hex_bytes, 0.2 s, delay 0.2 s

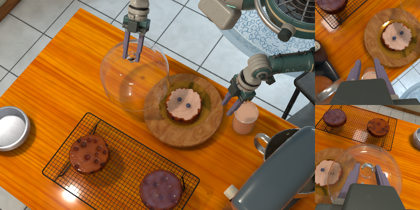R -166 1249 765, -22 77 -59, -94 -1 34, 34. L 149 1295 588, -32 94 -12, -35 0 94, 29. Camera 2404, -6 90 42, 100 6 0

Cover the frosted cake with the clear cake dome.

8235BF832800800800FFF800800800800800800A1D
